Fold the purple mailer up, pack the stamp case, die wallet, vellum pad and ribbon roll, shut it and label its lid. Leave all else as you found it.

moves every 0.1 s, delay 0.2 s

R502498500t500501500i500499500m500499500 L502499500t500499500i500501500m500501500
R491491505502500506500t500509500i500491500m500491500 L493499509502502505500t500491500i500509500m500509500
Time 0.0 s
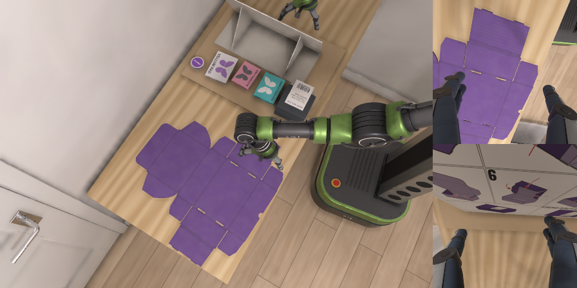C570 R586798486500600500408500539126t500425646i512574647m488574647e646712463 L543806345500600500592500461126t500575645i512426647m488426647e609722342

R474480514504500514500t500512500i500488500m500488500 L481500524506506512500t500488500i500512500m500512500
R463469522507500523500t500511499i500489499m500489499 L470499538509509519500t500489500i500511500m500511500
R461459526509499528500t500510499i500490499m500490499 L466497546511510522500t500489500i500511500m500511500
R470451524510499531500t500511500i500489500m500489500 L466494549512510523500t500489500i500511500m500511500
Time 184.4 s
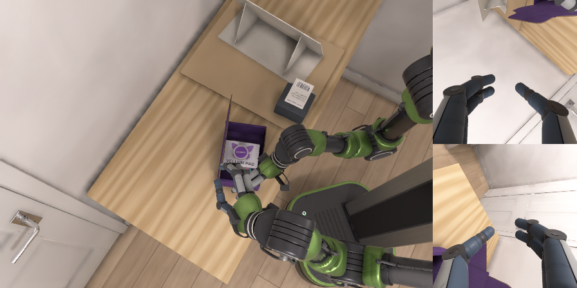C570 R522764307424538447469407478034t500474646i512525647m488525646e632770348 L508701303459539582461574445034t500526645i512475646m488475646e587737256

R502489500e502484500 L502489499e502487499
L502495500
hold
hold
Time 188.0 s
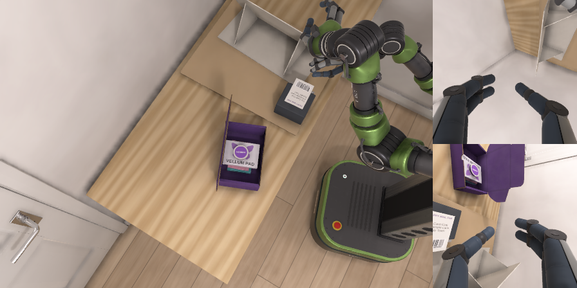C570 R586758406408538492462408497034t500474646i512525647m488525646e703761386 L572694409506539592439574472034t500526645i512475646m488475646e617729329

R476504504493502496500 L456518477502483485500
R474504505493502496500 L453520474503482484500
R474504504493502496500 L455520472503482484500
R476505504493502495500 L457519471503482484500
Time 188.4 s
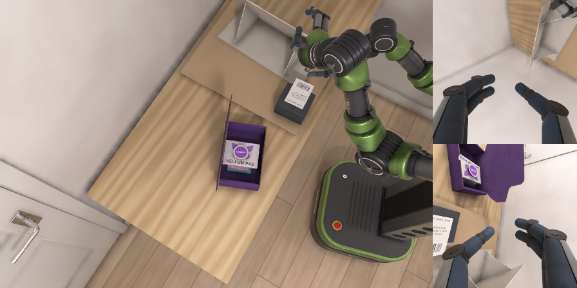C570 R580759407409540491459409503034t500474646i512525647m488525646e697762387 L561699405498537593452581466034t500526645i512475646m488475646e614730325

R476505503493503495500 L460519470503482484500
R476506503493503495500 L461520468503482485500
R476507502492503495500 L461521466503481485500
R475508502492503495500 L462522465503481485500
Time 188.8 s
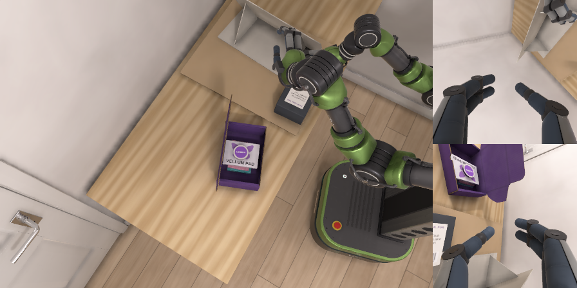C570 R572761409411545490454412512034t500474646i512525647m488525646e687761391 L546705395485535592476590462034t500526645i512475646m488475646e611731318

R475508501492503495500 L463522464503481485500
R476507501493503494500 L465523463503482486500
R476507500493503494500 L467522462503482486500
R476507500493503494500 L469523461504482486500
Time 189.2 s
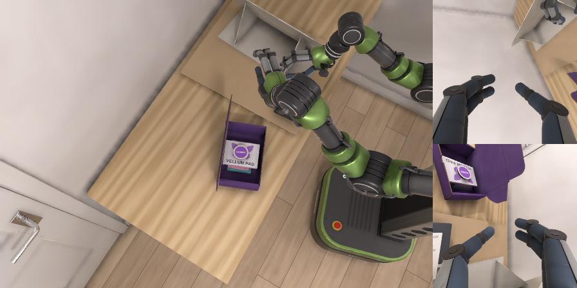C570 R563764410414549489450416522034t500474646i512525647m488525646e678759394 L532713383471536589501593463034t500526645i512475646m488475646e608732312

R476507500492503494500 L470523460504482486500
R476507500492503494500 L472524459503482486500
R475507499492503494500 L474524458503482486500
R475507498493503493500 L475525457503482486500
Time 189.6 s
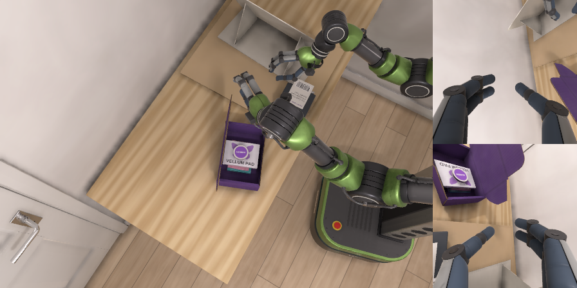C570 R554767410417554487445423531034t500474646i512525647m488525646e668756397 L521721370459538583524592470034t500526645i512475646m488475646e606734305

R475506497493503493500 L477525457503481486500
R476506496493504492500 L479525456503481486500
R476506495492504492500 L481526455504482486500
R476506495492504492500 L483527455504482486500
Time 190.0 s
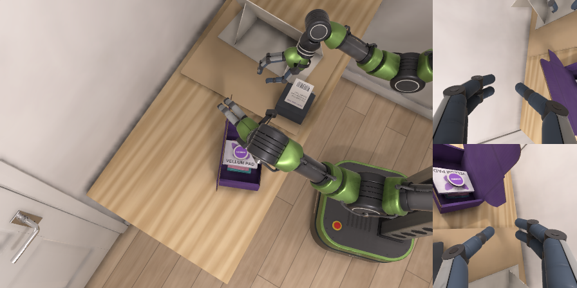C570 R545770409421560486440430539034t500474646i512525647m488525646e659752400 L512730355449543574545587481034t500526645i512475646m488475646e605735298

R476505494492504492500 L485528454504482486500
R477504493493504492500 L487528454503481486500
R477504492493504492500 L489528454503482486500
R477504491493504492500 L492530455503482485500
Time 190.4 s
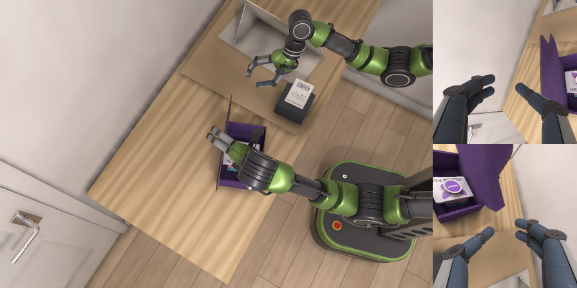C570 R537772407427566483436441548034t500474646i512525647m488525646e649746402 L505740339441548565561579497034t500526645i512475646m488475646e605736292

R478504490494503492500 L496535461503482483500
R479503489494503493500 L500541467503482482500
R481503489495503493500 L504546475502482480500
R482502488495503494500 L507549481502483479500
